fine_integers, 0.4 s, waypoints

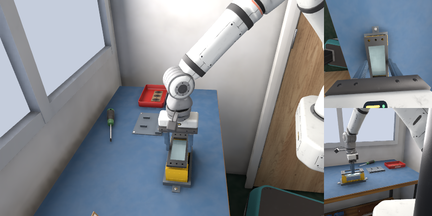R 514 350 883, -1 -1 -100, 96 29 -1, 57. Camera 318 852 1371, 38 -76 -54, -90 -43 -3
51427,34958,88331,-18778,-25184,165,5715

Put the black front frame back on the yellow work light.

51420,34955,87620,-18778,-25184,165,5240
